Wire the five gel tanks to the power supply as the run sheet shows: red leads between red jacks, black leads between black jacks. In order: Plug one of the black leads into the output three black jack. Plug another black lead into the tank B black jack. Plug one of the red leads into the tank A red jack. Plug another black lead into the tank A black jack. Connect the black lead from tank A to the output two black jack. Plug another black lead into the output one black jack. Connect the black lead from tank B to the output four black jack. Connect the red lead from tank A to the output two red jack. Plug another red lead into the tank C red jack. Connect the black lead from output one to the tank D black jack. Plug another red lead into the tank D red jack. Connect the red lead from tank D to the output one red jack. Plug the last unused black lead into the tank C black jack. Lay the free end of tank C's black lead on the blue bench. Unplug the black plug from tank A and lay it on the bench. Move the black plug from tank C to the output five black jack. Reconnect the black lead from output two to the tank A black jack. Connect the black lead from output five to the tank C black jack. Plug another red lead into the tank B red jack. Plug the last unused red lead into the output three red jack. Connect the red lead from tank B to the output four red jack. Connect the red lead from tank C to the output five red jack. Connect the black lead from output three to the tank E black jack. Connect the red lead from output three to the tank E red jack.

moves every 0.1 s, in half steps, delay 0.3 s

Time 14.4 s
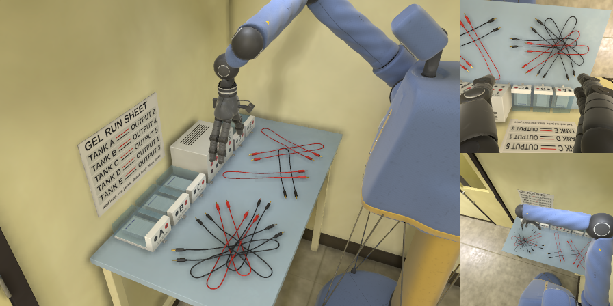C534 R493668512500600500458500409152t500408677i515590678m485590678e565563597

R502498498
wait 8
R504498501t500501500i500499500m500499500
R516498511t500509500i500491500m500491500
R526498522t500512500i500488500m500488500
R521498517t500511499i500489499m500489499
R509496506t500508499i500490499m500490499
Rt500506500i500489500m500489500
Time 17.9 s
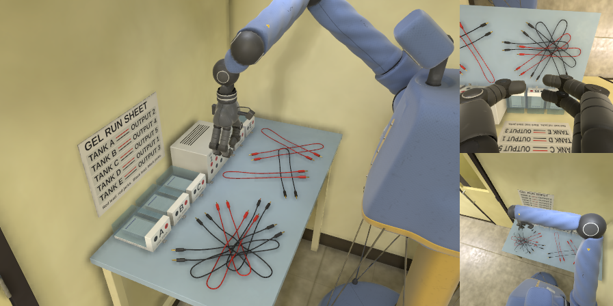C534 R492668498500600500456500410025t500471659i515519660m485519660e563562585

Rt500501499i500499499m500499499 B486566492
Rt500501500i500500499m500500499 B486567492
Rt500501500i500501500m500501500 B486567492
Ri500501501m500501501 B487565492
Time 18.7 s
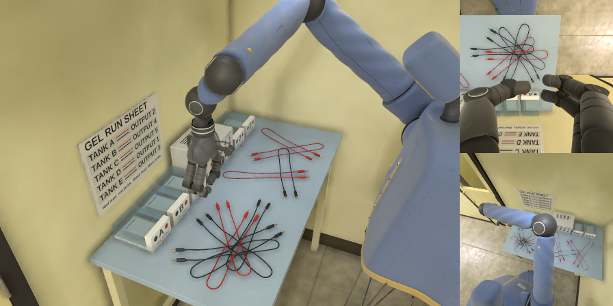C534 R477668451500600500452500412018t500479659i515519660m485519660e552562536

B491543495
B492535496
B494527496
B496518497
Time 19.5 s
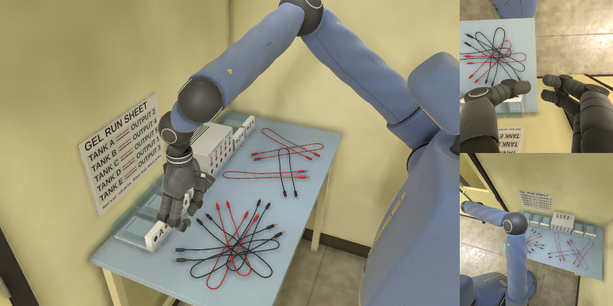C534 R467668423500600500449500414018t500479659i515519660m485519660e544562503

hold
hold
hold
hold
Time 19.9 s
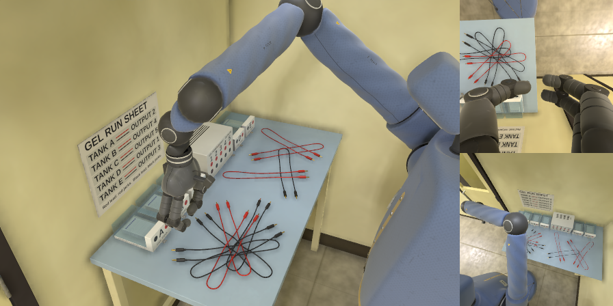C534 R467668423500600500449500414018t500479659i515519660m485519660e543562502

hold
R502496498
R502490498e498494500
R502480498e496484499
R503470496e496476501
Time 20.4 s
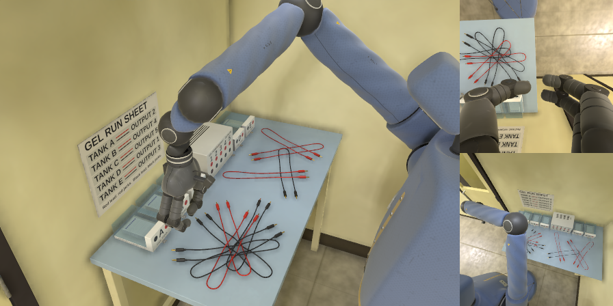C534 R467668423500600500449500414018t500479659i515519660m485519660e544562502

R501462496e496468499
R500454498e498462498
R502448498e500458498
R502450498e500460500
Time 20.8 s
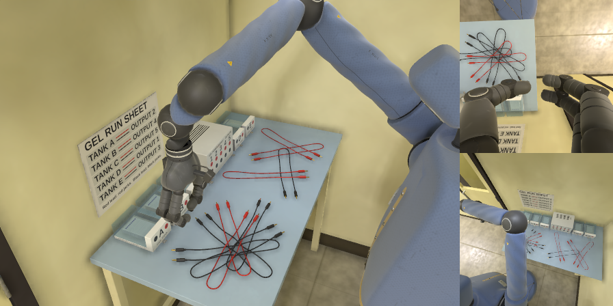C534 R467663423500600500449500414018t500479659i515519660m485519660e544558502

R502456498e498462500
R502460498e496464499
R500458498e496464499
R501460496e496464499
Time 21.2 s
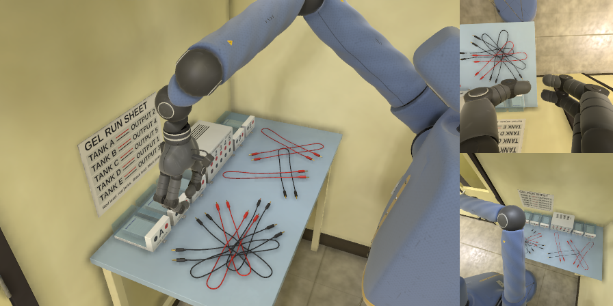C534 R467652423500600500449500414018t500479659i515519660m485519660e544549502

R503460496e496464499
R502456498e498462500
R502458498e498464500
R502460498e496466501
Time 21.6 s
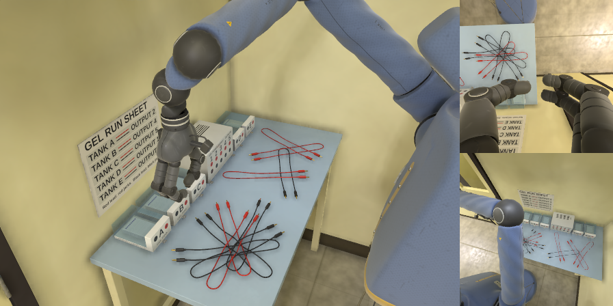C534 R467643423500600500449500414018t500479659i515519660m485519660e544540502

R502458498e496464501
R500460498e496462499
R503460496e496462499
R503454496e498460500
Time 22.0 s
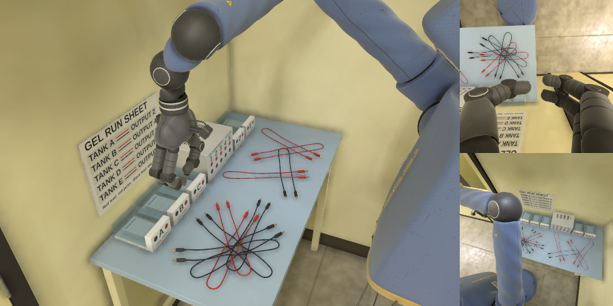C534 R467634423500600500449500414018t500479659i515519660m485519660e544531502

R502454498e498462500
R502462498e496466501
R500462498e496466499
R500458498e496464499
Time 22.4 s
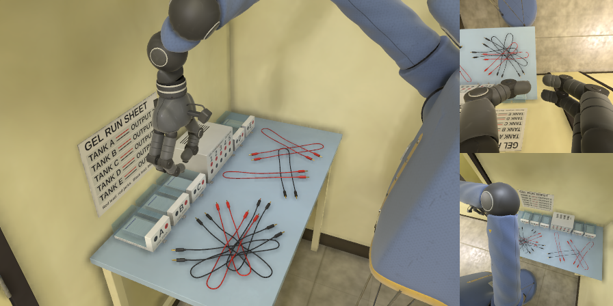C534 R467625423500600500449500414018t500479659i515519660m485519660e544521502

R503456496e498462500
R503458496e498462500
R503460496e496464499
R502464498e494466501
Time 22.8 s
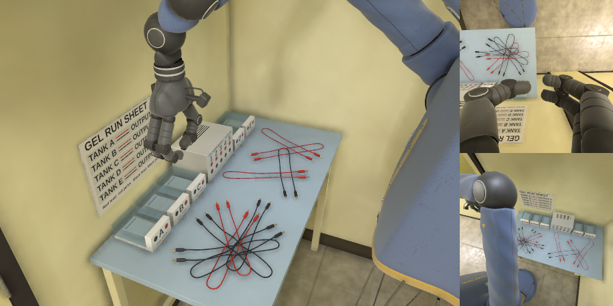C534 R467616423500600500449500414018t500479659i515519660m485519660e544513502

R502472498e493472503
R500482498e493484503
hold
hold
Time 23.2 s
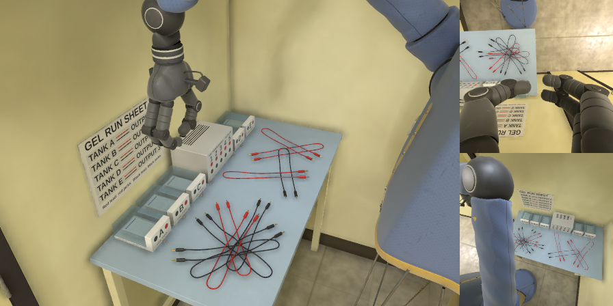C534 R467608423500600500449500414018t500479659i515519660m485519660e544504502

hold
hold
hold
hold
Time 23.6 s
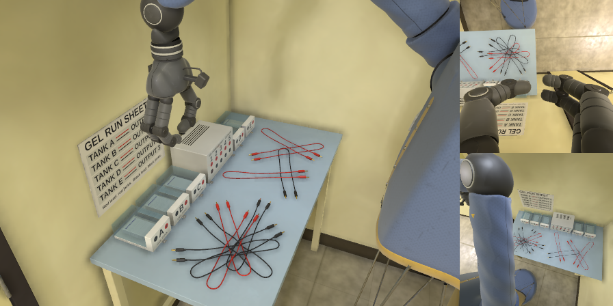C534 R466607423500600500449500414018t500479659i515519660m485519660e543502502

R502498498
R502498502
R500498508
R499500514
R500500520500500502500
R498502528
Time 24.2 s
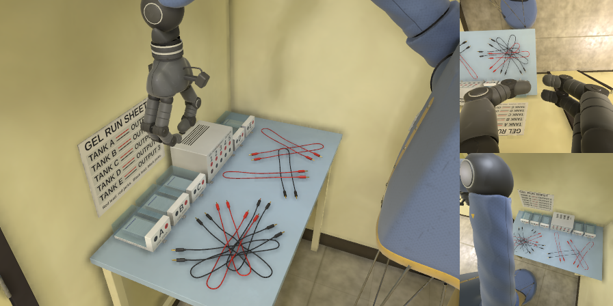C534 R467607423500600500449500414018t500479659i515519660m485519660e544501503

R497502534500500502500
R496504538500498502500
R497506542
R497508546500500502500e503518546
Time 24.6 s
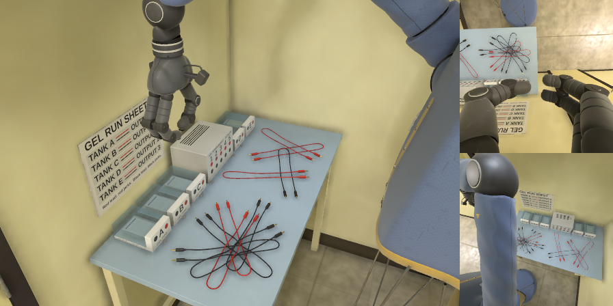C534 R466607428499600500449499414018t500479659i515519660m485519660e544502507

R497510553499500504500
R498512559
R499512563500500502500
R501514566500500502500
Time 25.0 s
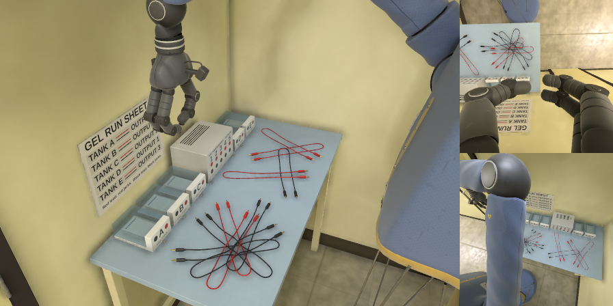C534 R465609438498600499450498413018t500479659i515519660m485519660e546504515

R502518570500498502500e512526560
R504522572500498502500e514530562
R505524577e518528563
R509528577502500502500e520528563
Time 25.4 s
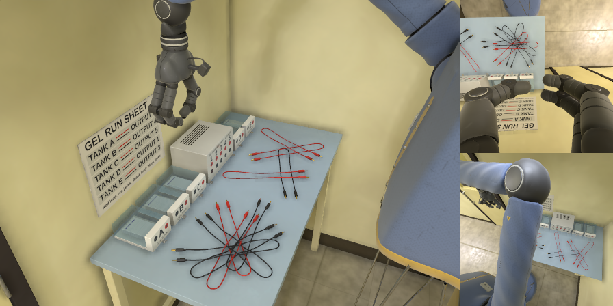C534 R464613453496600498450496413018t500479659i515519660m485519660e550507527

R512530580e523530566
R516532583502500502500
R520536584
R523538584502498502500
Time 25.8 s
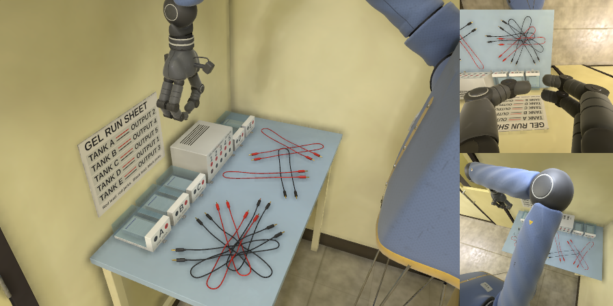C534 R465619471494600498451495413018t500479659i515519660m485519660e554513542

R525540585e535544570
R529544586
R534548585
R538550581
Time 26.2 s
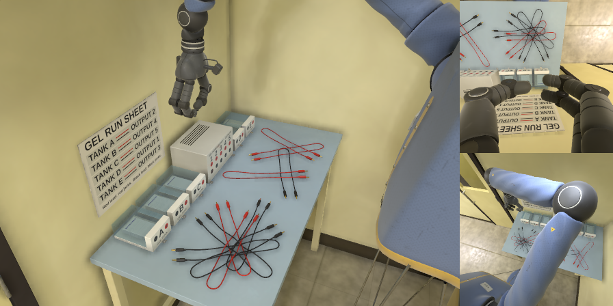C534 R469627491492600498452494412018t500479659i515519660m485519660e562519557

R541550578502498500500
R545550579e550550563
R550552576
R553554572
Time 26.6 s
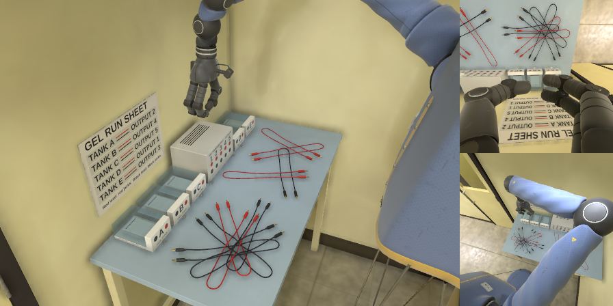C534 R476638511492600498452494412018t500479659i515519660m485519660e571528572

R555556569502498498500
R558554565
R561552560502498498500
R564554556e558552545
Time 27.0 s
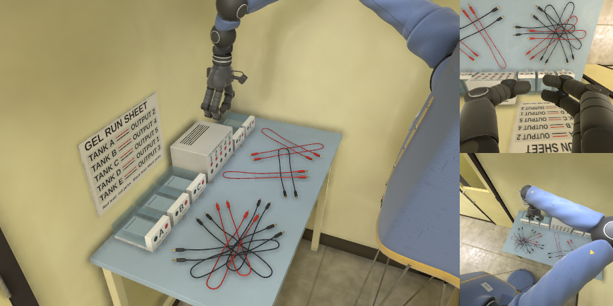C534 R487651529492600498453494412018t500479659i515519660m485519660e584539586

R565554552500500498500e559554543
R566552548501498496500e556548536
R564548544e559544532
R563548540502500498500
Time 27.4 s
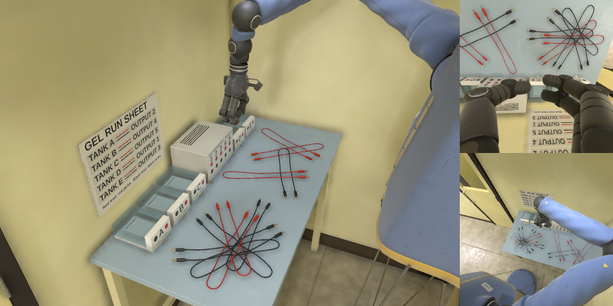C534 R501664543493600499454496411018t500479659i515519660m485519660e597548596

R564546536502498498500
R563542531501498496500
R562540527
R560538525
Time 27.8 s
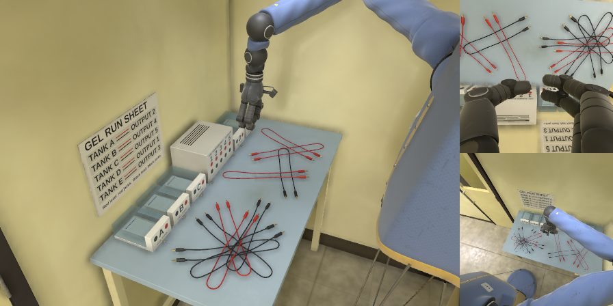C534 R515676554495600499455497411018t500479659i515519660m485519660e611558603

R559534520502498498500
R556532518503498496500
R550530514
R547526512500500498500
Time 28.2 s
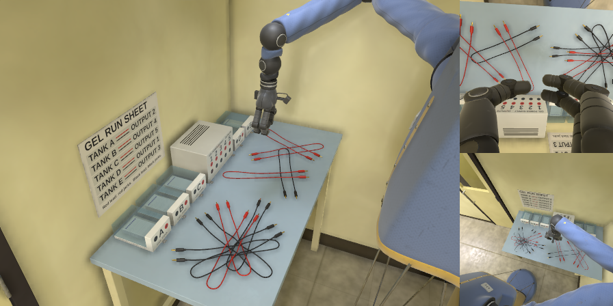C534 R529685561496600499456498410018t500479659i515519660m485519660e623565608

R543522509500498498500
R539520508
R536518505500500498500
R532514503
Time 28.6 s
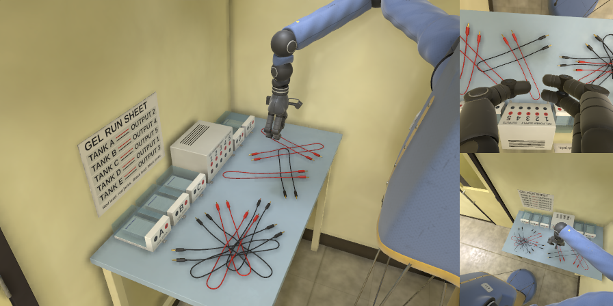C534 R541693565498600500457499410018t500479659i515519660m485519660e633570610

R526510501
R520508502500498498500
R514506501
R511502498
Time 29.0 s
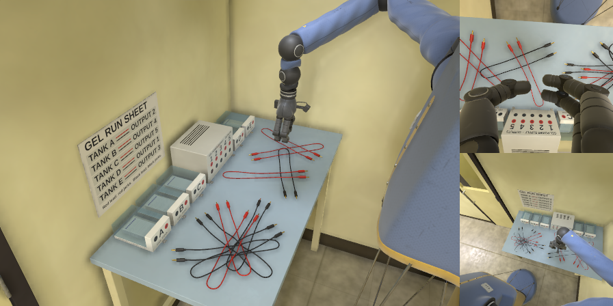C534 R549697567499600500457500410018t500479659i515519660m485519660e640573611

R505500497
R502498498
hold
hold
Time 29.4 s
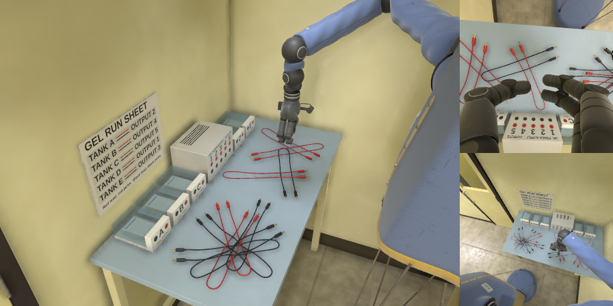C534 R552699568500600500458500409018t500479659i515519660m485519660e643574611

hold
hold
R499496496
R499496494
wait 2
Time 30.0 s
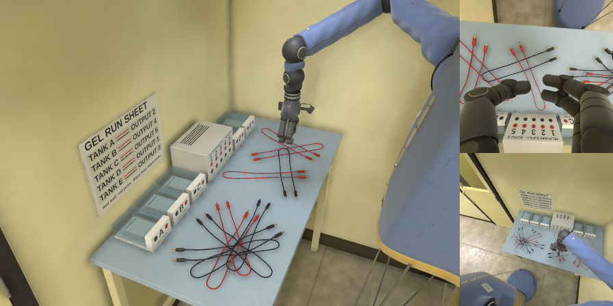C534 R552699568500600500458500409018t500479659i515519660m485519660e643574612

R498520489500496500500
R497544483500488500500
R496554479500462500500
R496554479498434502500
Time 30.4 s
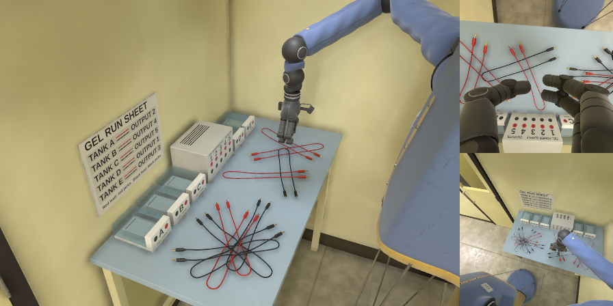C534 R552700568500600500459500409018t500479659i515519660m485519660e642574611

R498548479498424502500
R497540483498424502500e485516501
R499538485498424502500e480512498
R499538484498422502500e480510498
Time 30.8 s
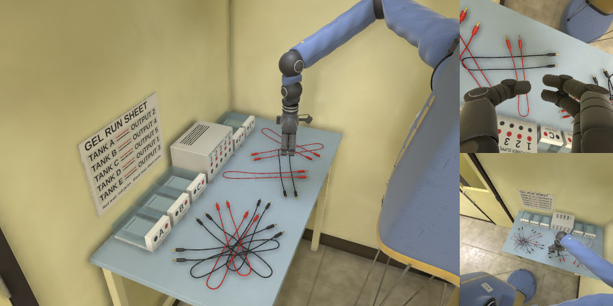C534 R551713564501600499494499400018t500479659i515519660m485519660e637580612

R497536483498422500500e480514500
R497532485498424500500e470512496
R497536485498424500500e470510496
R499538484498422500500e470512496
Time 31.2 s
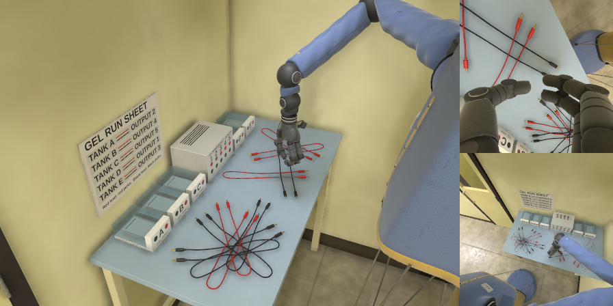C534 R551722561502600498551497414018t500479659i515519660m485519660e631583611

R497538483498422500500e463512492
R497544483500424500500e459524492
R497550483500432498500e480556498
R496552481500444500500e496576499
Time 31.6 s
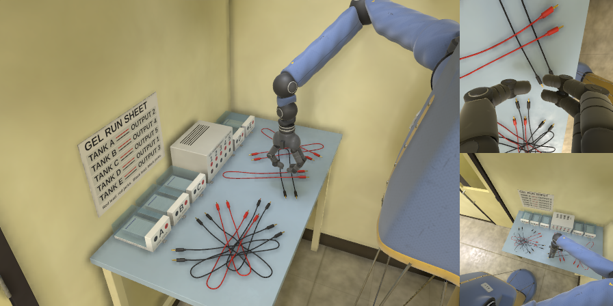C534 R550730558504600497591495458018t500479659i515519660m485519660e623585610

R502554488500468500500e500566498
R501538494e500540498
R499518496
R501504496
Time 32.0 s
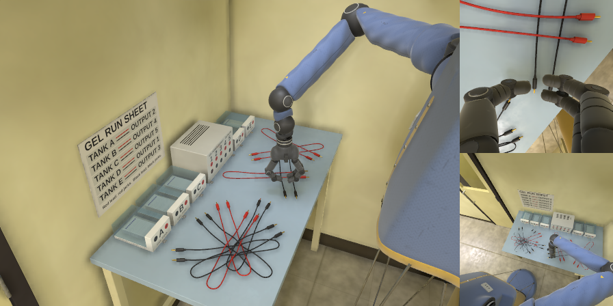C534 R549743555507600500600493504018t500479659i515519660m485519660e616595609

hold
hold
hold
R500516498502500500500
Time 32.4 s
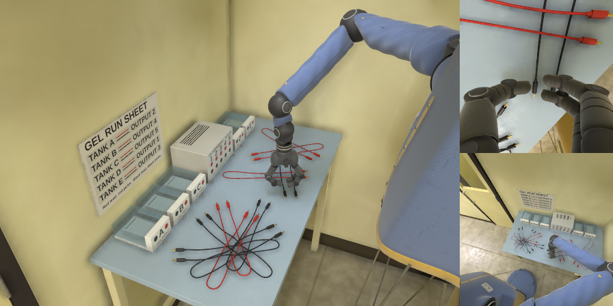C534 R549747555506600500600494506018t500479659i515519660m485519660e616600608

R500534498
R503534496
R503526495
R501514496
